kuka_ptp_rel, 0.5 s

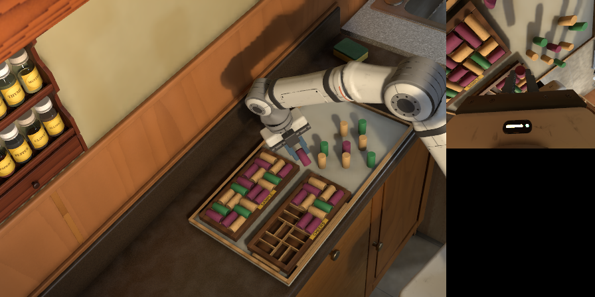R joints -17 28 92 -11 77 42, 548 101 1021, -21 -26 -94, -33 -89 32, 21. Torso joints 475. Base. Camera -170 787 2174, 56 -36 -74, -66 -74 -14

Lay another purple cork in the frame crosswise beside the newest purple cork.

PTP_REL {A1 -5.17, A2 7.78, A3 -6.26, A4 8.14, A5 13.09, A6 -9.70}
GRIP(14.8)
